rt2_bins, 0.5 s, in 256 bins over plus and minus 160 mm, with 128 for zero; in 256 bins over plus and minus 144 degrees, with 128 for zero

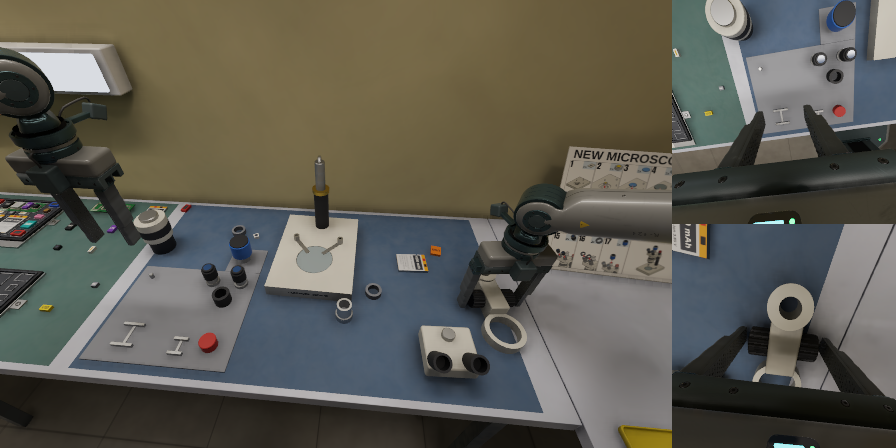R 561 -302 13, 0 0 -100, 11 -99 0, 114. L 495 444 213, 0 0 -100, -1 -100 0, 61. Base. Camera 139 8 581, 75 7 -66, 9 -100 0

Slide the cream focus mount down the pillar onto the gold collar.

0 128 128 127 128 128 128 106 128 128 128 128 128 128 133 128 128 128
